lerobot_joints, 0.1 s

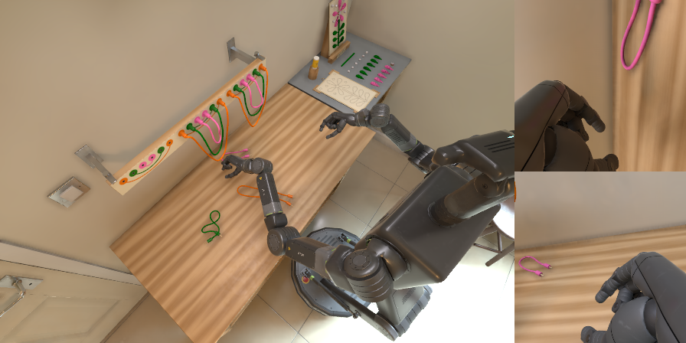R joints 17 36 -7 123 51 -70 56, 463 -168 206, 13 69 -71, 98 -18 1, 18, tips 15 24 124, 15 70 126, 7 44 74, -10 40 66, -22 39 59. L joints 43 12 -36 68 -20 -64 3, 661 251 72, 26 71 -66, -95 30 -5, 16, tips 15 -25 124, 15 -69 125, 7 -43 74, -10 -40 66, -21 -40 59. Torso joints 333. Base. Camera 127 479 1100, 38 -29 -88, -65 -76 -2
{"right_j1.pos": 16.7, "right_j2.pos": 36.2, "right_j3.pos": -6.8, "right_j4.pos": 122.5, "right_j5.pos": 50.6, "right_j6.pos": -70.0, "right_j7.pos": 55.9, "right_grip.pos": 19, "right_thumb_x.pos": 15.2, "right_thumb_y.pos": 24.2, "right_thumb_z.pos": 124.4, "right_index_x.pos": 14.8, "right_index_y.pos": 70.1, "right_index_z.pos": 125.6, "right_middle_x.pos": 6.5, "right_middle_y.pos": 43.9, "right_middle_z.pos": 73.7, "right_ring_x.pos": -9.7, "right_ring_y.pos": 40.4, "right_ring_z.pos": 66.1, "right_little_x.pos": -21.5, "right_little_y.pos": 39.4, "right_little_z.pos": 59.1, "left_j1.pos": 42.7, "left_j2.pos": 11.6, "left_j3.pos": -36.3, "left_j4.pos": 67.6, "left_j5.pos": -20.3, "left_j6.pos": -64.1, "left_j7.pos": 3.2, "left_grip.pos": 17, "left_thumb_x.pos": 14.6, "left_thumb_y.pos": -25.2, "left_thumb_z.pos": 124.2, "left_index_x.pos": 14.8, "left_index_y.pos": -68.8, "left_index_z.pos": 125.1, "left_middle_x.pos": 6.6, "left_middle_y.pos": -43.5, "left_middle_z.pos": 74.0, "left_ring_x.pos": -9.6, "left_ring_y.pos": -39.9, "left_ring_z.pos": 66.3, "left_little_x.pos": -21.4, "left_little_y.pos": -39.5, "left_little_z.pos": 59.1, "t1.pos": 333.4, "forward.pos": 0.0, "left.pos": 0.0, "turn_left.pos": 0.0}

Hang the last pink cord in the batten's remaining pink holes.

{"right_j1.pos": 17.2, "right_j2.pos": 36.0, "right_j3.pos": -7.3, "right_j4.pos": 122.8, "right_j5.pos": 50.0, "right_j6.pos": -70.7, "right_j7.pos": 56.5, "right_grip.pos": 19, "right_thumb_x.pos": 15.2, "right_thumb_y.pos": 24.2, "right_thumb_z.pos": 124.4, "right_index_x.pos": 15.1, "right_index_y.pos": 70.3, "right_index_z.pos": 125.0, "right_middle_x.pos": 6.5, "right_middle_y.pos": 44.2, "right_middle_z.pos": 73.1, "right_ring_x.pos": -9.8, "right_ring_y.pos": 40.4, "right_ring_z.pos": 65.6, "right_little_x.pos": -21.7, "right_little_y.pos": 39.4, "right_little_z.pos": 58.6, "left_j1.pos": 42.5, "left_j2.pos": 11.9, "left_j3.pos": -36.2, "left_j4.pos": 67.9, "left_j5.pos": -20.2, "left_j6.pos": -64.1, "left_j7.pos": 3.1, "left_grip.pos": 17, "left_thumb_x.pos": 14.8, "left_thumb_y.pos": -25.3, "left_thumb_z.pos": 124.2, "left_index_x.pos": 14.2, "left_index_y.pos": -69.1, "left_index_z.pos": 125.4, "left_middle_x.pos": 6.6, "left_middle_y.pos": -43.5, "left_middle_z.pos": 73.5, "left_ring_x.pos": -9.6, "left_ring_y.pos": -39.8, "left_ring_z.pos": 66.3, "left_little_x.pos": -21.2, "left_little_y.pos": -39.5, "left_little_z.pos": 58.5, "t1.pos": 333.4, "forward.pos": 9.2, "left.pos": -46.6, "turn_left.pos": -2.4}
